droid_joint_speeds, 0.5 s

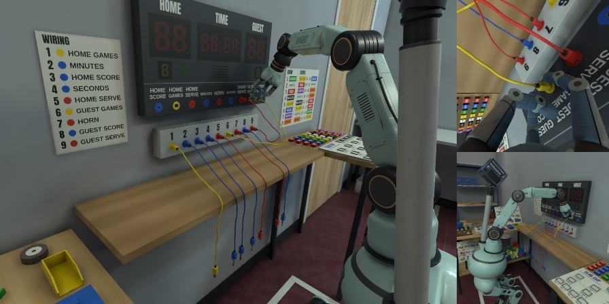R joints 30 16 65 21 64 -33, 572 -241 1132, 48 -1 -88, 88 -1 48, 39, tips 0 28 102, 24 15 146, -23 13 147. Torso joints 154. Base. Camera -92 719 1262, 62 -72 -32, -74 -67 5

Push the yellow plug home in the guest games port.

[0.00, 0.00, 0.00, 0.00, 0.00, 0.00, 0.80, 0.000, 0.000, 0.000, -0.014, -0.009, 0.003, 0.016, -0.007, 0.003, 0.000, 0.000, 0.000, 0.000]
